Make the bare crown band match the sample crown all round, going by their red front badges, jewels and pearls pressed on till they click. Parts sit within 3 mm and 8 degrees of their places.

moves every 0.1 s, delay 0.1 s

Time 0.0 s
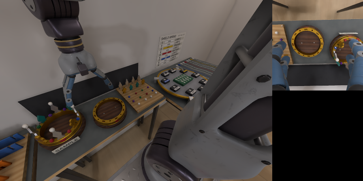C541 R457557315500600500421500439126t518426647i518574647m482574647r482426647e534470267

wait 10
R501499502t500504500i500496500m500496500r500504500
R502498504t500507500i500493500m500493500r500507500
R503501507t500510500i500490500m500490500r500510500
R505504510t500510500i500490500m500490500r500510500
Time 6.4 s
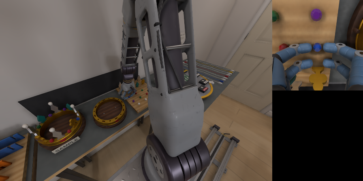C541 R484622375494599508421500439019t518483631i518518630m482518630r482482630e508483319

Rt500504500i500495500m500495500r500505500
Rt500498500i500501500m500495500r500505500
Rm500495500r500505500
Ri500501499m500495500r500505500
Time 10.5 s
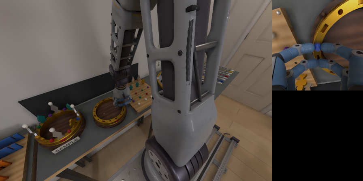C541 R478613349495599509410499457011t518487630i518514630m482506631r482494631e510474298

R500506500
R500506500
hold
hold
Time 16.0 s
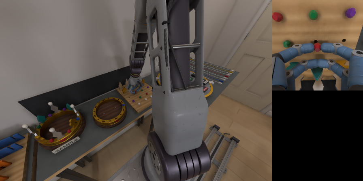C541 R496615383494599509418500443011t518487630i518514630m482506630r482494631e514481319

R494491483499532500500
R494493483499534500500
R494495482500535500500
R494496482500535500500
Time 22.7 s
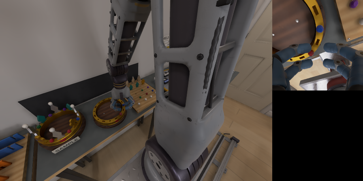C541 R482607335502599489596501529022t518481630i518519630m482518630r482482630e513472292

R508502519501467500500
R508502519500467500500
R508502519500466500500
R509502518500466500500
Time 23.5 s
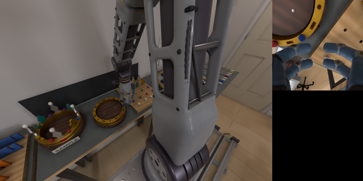C541 R490608352510599497526500597021t518481630i518519630m482518630r482482630e511474300

R509502519501466500500
R509502519501466499500
R509503519500467499500
R509503518500467500500
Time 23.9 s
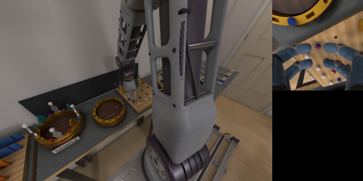C541 R493609360510599503475500597021t518481630i518519630m482518630r482482630e512475303

R509502519500466500500
R509502519501466500500
R510502519501466500500
R510502518500466500500
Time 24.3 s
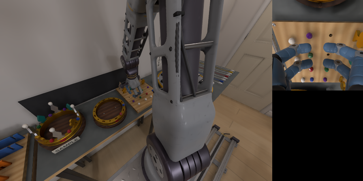C541 R497610369507599507431500573021t518481630i518519630m482518630r482482630e513476307

R509502519500467500500
R509502519500467500500
R510503519500466500500
R510503519501466500500
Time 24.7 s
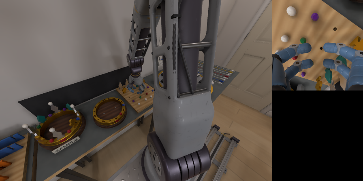C541 R501611377503600510405500530021t518481630i518519630m482518630r482482630e515478312

R510503519501466500500
R509504519500466499500
R509504520500466499500
R510505519500467500500
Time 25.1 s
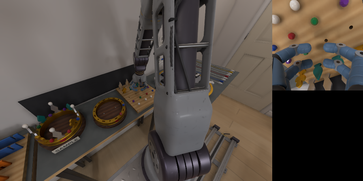C541 R505612385498599510402500480021t518481630i518519630m482518630r482482630e518480318

R510508518500472500500
R508511517501479500500
R505513511501488500500
R502514504
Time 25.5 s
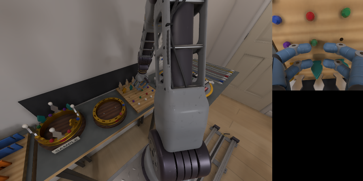C541 R509616393494599508419500442021t518481630i518519630m482518630r482482630e520484325

R500513500500499500500
R499509499
hold
R500502500
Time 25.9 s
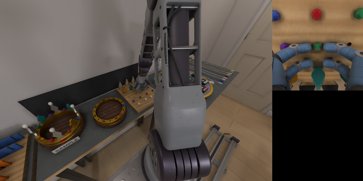C541 R510621394493599508421500439021t518481630i518519630m482518630r482482630e520487330

hold
R500500500
Rt500501500i500498500m500499500r500502500
Rt500505500i500495500m500495500r500505500
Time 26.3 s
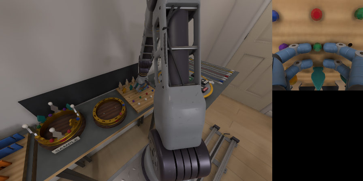C541 R510621394493599508421500439021t518481630i518519630m482518630r482482630e520487330

R500500499
Ri500495500m500495500r500505500
Rt500498500i500499500m500495500r500505500
Rm500495500r500505500
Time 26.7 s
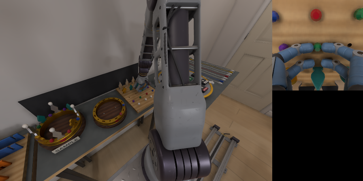C541 R510621394493599508421500439014t518485631i518515631m482514630r482486630e520487330

Ri500501500m500495500r500505500
Rm500495500r500505500
Rm500495500r500505500
Rt500502500i500498499m500499499r500501499
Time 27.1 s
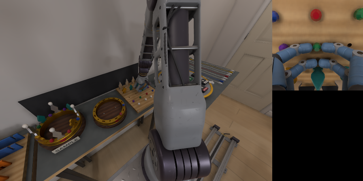C541 R510621394493599508421500439016t518483630i518515631m482508631r482492631e520487330

Rt500505498i500493497m500496497r500505497
Rt500504500i500497500m500497500r500503500
Rt500502500i500499500m500499500r500501500
Rt500504499i500496498m500495498r500505498
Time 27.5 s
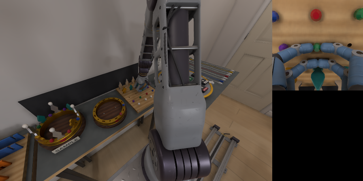C541 R510621394493599508421500439012t518485630i518513630m482507630r482494630e520487330

Rt500506497i500491495m500491494r500509494
Rt500507496i500489494m500490493r500510493
R500499500t500508496i500488494m500489493r500511493
R500498500m500489494
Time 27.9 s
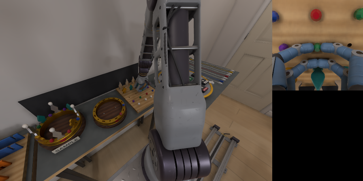C541 R510621394493599508421500439011t518486630i518513630m482506630r482495630e520487330

R500496500
R500493500
R498489499
R488485492500499500500
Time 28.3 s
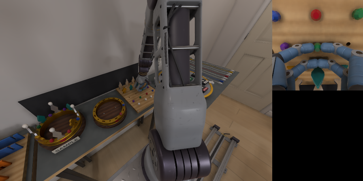C541 R510620394493599508421500439011t518487630i518513631m482506630r482494630e520486328

R475483483500498500500
R462484473500497500500
R453486467500496500500
R448487465500495500500
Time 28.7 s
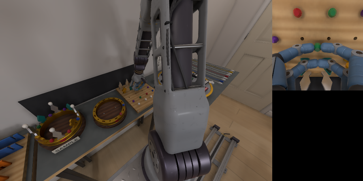C541 R500613387493599508423500437011t518487630i518513631m482506630r482494630e516482320

R448489464500495500500
R448491464499496501500
R451495465499496501500
R461502473
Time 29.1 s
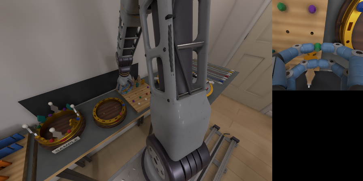C541 R477608372493599508427500432011t518487630i518513631m482506630r482494630e509478309

R474508482500498501500
R487508491499498501500
R496503497
R499500500500500500500
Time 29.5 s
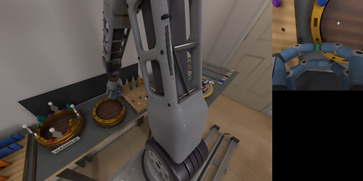C541 R465610363492599507430500429011t518487630i518513631m482506630r482494630e504478306

hold
hold
R503501499
R505503498
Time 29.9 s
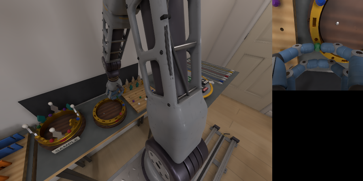C541 R465610363493599508430500429011t518487630i518513631m482506630r482494630e504478306

R504505498
R502506499
R501506500
R500505500
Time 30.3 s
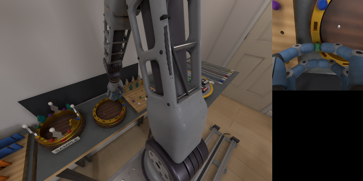C541 R466612362492599508430500429011t518487630i518513631m482506630r482494630e504478307

R500503500
hold
hold
R500503500
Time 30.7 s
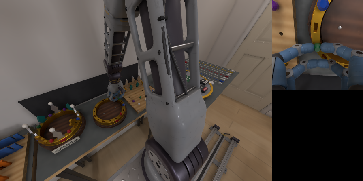C541 R466613362492599508430500429011t518487630i518513631m482506630r482494630e503478308

R500505500
R500506500
R500506500
hold
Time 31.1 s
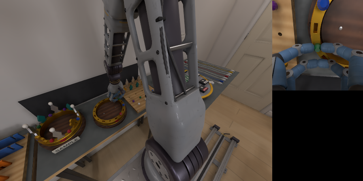C541 R466615362493599507430500429011t518487630i518514630m482506630r482494630e502479308

hold
R500503500t500505498i500491496m500492495r500508495
R500502500t500502500i500497499m500497499r500503499
R500501500t500499500i500500501m500500501r500499500
R500500500i500501500m500501500
R500498500t500499500
R500495500t500499500i500501500m500501499r500499499
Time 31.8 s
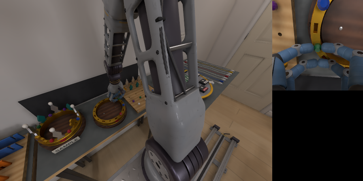C541 R466614362493599507430500429014t518486630i518515630m482507631r482493631e502479309

R500491500t500497500i500503500m500503500r500497500
R501487501t500494500i500506500m500508500r500492500
R510485508t500495500i500505500m500511500r500490500
R521486516500501500500t500498501i500502500
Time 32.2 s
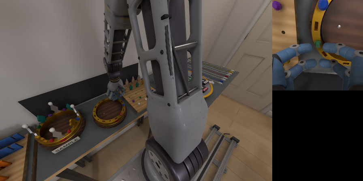C541 R467610363493599508430500429021t518481630i518519630m482512631r482488631e504478306

R535492526500503500500t500501501i500499500m500505500r500495500
R546499534500503500500
R551504538500503500500
R551507538500504500500
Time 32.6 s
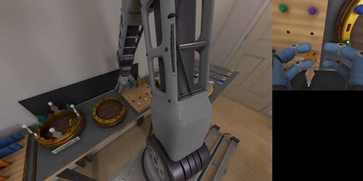C541 R483608375492599508427499431022t518481631i518519630m482518631r482482631e511477309

R551508538500504499500
R551508539500504499500
R551508538501504499500
R550510537501504499500
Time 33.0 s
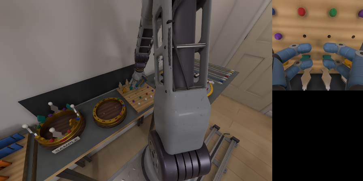C541 R505611392492599507423499436021t518482631i518519630m482518631r482482631e518481320

R542512531
R532515523500502500500
R517516512
R505516504
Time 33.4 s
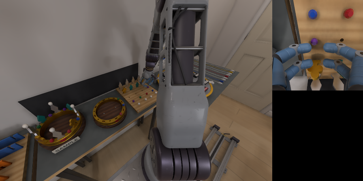C541 R522616403492599508421499439021t518482631i518519630m482518631r482482631e526488331

R500512501501500499500
R499509500
hold
R500502499
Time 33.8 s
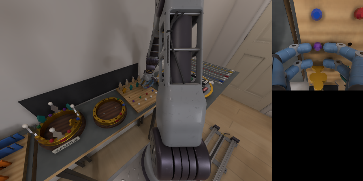C541 R522621404493599508421500439021t518482631i518519630m482518631r482482631e526490335

hold
R500500500
Rt500503500i500499500m500498500r500502500
Rt500506500i500495500m500495500r500505500
hold
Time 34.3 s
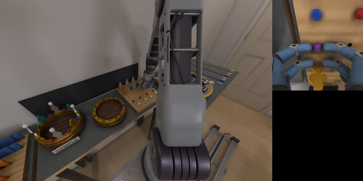C541 R522621404493599508421500439020t518483631i518518630m482518631r482483631e526490335

Rt500504500i500495500m500495500r500505500
Rt500498500i500501500m500495500r500505500
Ri500501500m500495500r500505500
Rm500495500r500505500
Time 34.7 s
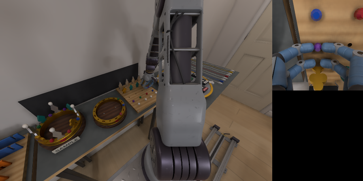C541 R522621404493599508421500439015t518485631i518516631m482512631r482489631e526490335

Rm500495500r500505500
Rm500495500r500505500
Rt500503499i500496499m500498499r500502499
Rt500507497i500492497m500494496r500506496
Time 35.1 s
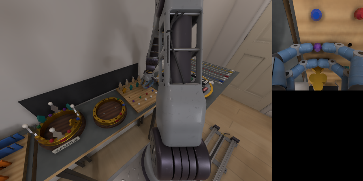C541 R522621404493599508421500439016t518484631i518516631m482507631r482493631e526490335

Rt500504500i500497500m500497499r500503499
Rt500502499i500498499m500497498r500503498
Rt500503498i500494497m500493497r500507497
Rt500506496i500490494m500489494r500511494
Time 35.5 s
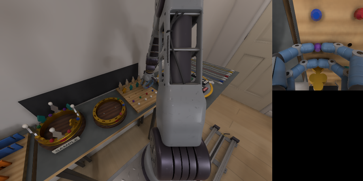C541 R522621404493599508421500439012t518487631i518515631m482506631r482494631e526490335

hold
Rt500507497i500489495m500489494r500511494
R500498500
R500496500r500511493
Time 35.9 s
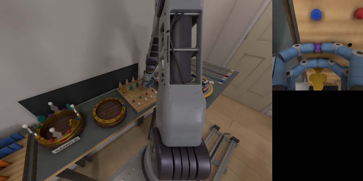C541 R522621404493599508421500439011t518487630i518514630m482506631r482494631e526490335

R500492500
R498488500
R492480497500499500500
R483474491500497500500
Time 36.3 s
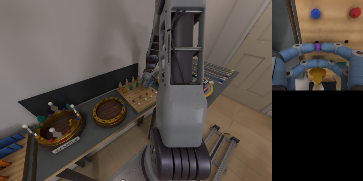C541 R521617404493599508421500439011t518487631i518514631m482506631r482494631e526489333

R469476482500491500500
R456482475500484500500
R449489472500481500500
R447493470500481500500
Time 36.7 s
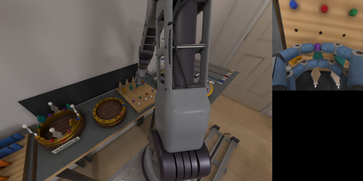C541 R506608395492599508432500426011t518487631i518514631m482506631r482494631e521483323

R447495470499481500500
R447495470499480501500
R447496471500480501500
R447496470500481501500
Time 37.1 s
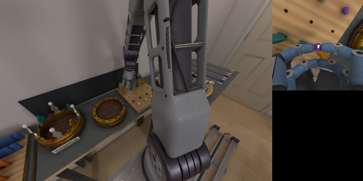C541 R483606382491599505457500410011t518487631i518514631m482506631r482494631e512480315

R447497470499481500500
R447497470499481500500
R447501471500481501500
R451505472500482501500
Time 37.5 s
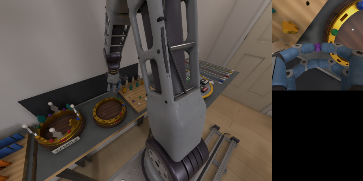C541 R460604369490600502484500401011t518487631i518514631m482506631r482494631e504479309

R464512479499488501500
R478516488499494501500
R490512495
hold
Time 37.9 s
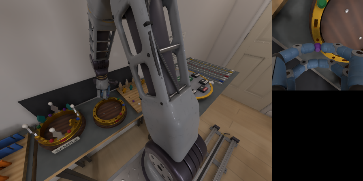C541 R447610361490599500500500400011t518487631i518514631m482506631r482494631e496481309

hold
hold
R504502501
R506503501
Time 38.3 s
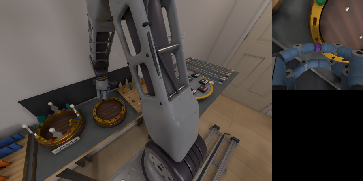C541 R446610361489599500500500400011t518487631i518514631m482506631r482494631e495482310

R504505501
R501506500
R500506500
R500505500
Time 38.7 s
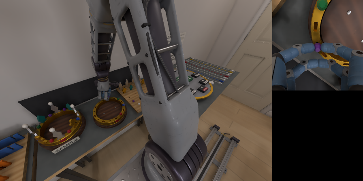C541 R448612361489599500500500400011t518487631i518514631m482506631r482494631e495482311

hold
hold
R500500500
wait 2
R500502500
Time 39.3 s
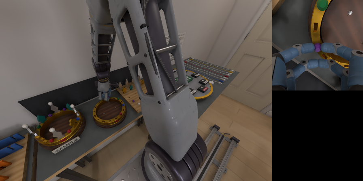C541 R448613361489599500500500400011t518487631i518514631m482506631r482494631e494482311

R500505500
R500506500
R500505500
R500505500
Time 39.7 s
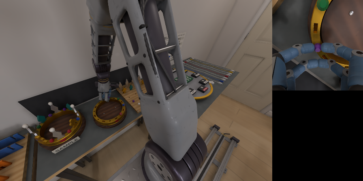C541 R448614362489599500500500400011t518487631i518514630m482506631r482494631e494483312

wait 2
R500503499t500505498i500492496m500491495r500509495
R500502499t500502499i500497499m500497498r500503498
R500501500t500499500i500500501m500501500r500499500
R500500500i500501500
R500498500t500499500i500501500m500501500r500499500
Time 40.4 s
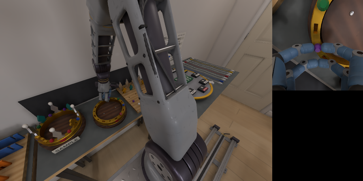C541 R448614362489599500500500400012t518486630i518514630m482507631r482493631e494483312

R500496500t500499500i500501500
R500491500t500497500i500503500m500503500r500497500
R502486500t500494500i500507500m500508500r500492500
R512486500500506500500t500495500i500506500m500511499r500489499
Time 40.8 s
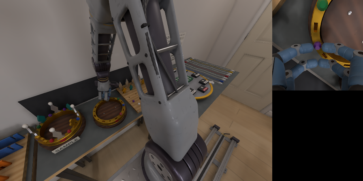C541 R448612361489599500500500400017t518484630i518516630m482509631r482492631e495482311

R525490501500513500500t500498500i500503500
R538494503500521500500t500501500r500495500
R546498503500527500500i500498500m500502500
R550501502500531499500
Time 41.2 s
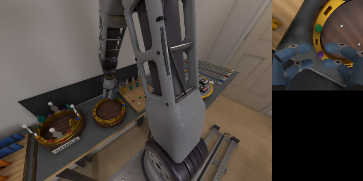C541 R461608362489599502476500403024t518481630i518521630m482518630r482482630e502478307

R550502503500531499500
R550505503500531500500
R548509502500530500500
R539516502500523499500
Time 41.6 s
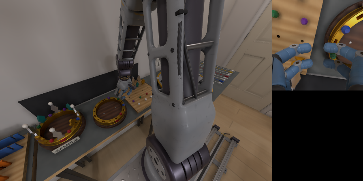C541 R482610363491599507435499424022t518482630i518519630m482519630r482482631e511476304

R528522502500515499500
R515522501500508499500
R505517500
R500513499
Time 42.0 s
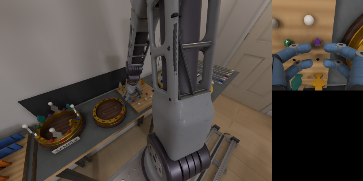C541 R493618364493599508421499439022t518482630i518519630m482519630r482482631e514477309

R499509500
R499504500
hold
hold
